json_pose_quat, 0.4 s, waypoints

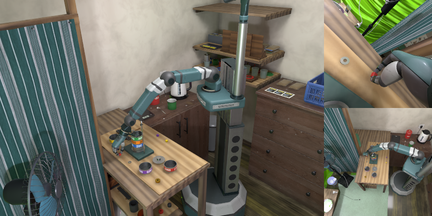R 747 217 42, 2 -16 -99, 87 49 -7, 3, tips 15 33 124, 17 58 125, 6 44 68. Base. Camera 659 1692 1116, -13 -88 -46, -98 17 -5
{"arm": {"position": [0.747, 0.217, 0.042], "rotation": [0.047, 0.503, 0.861, -0.065], "gripper": 0.003, "thumb": [0.015, 0.033, 0.124], "index": [0.017, 0.058, 0.125], "middle": [0.006, 0.044, 0.068]}, "base": [0.000, 0.000, 0.000]}

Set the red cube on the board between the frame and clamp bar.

{"arm": {"position": [0.754, 0.184, 0.127], "rotation": [0.041, 0.527, 0.846, -0.065], "gripper": 0.000, "thumb": [0.017, 0.048, 0.119], "index": [0.019, 0.043, 0.120], "middle": [0.006, 0.044, 0.065]}}
